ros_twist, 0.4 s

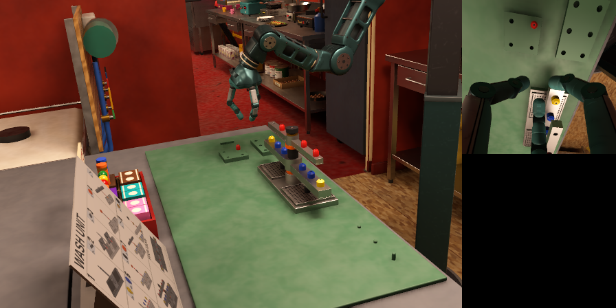R 440 330 1044, -1 0 -100, -96 -29 1, 30, tips 0 -23 152, 20 12 152, -20 12 152. Base. Camera -92 1678 1487, 38 -85 -37, -92 -38 -9

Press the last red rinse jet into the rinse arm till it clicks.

twist: {linear: {x: 0.130, y: -0.097, z: -0.154}, angular: {x: -0.01, y: 0.01, z: -0.19}}
gripper: {position: 0.031}
thumb: {thumb_x: 0.000, thumb_y: 0.000, thumb_z: 0.000}
index: {index_x: 0.000, index_y: 0.000, index_z: 0.000}
middle: {middle_x: 0.000, middle_y: 0.000, middle_z: 0.000}
cmd_vel: {linear: {x: 0.000, y: 0.000}, angular: {z: 0.000}}
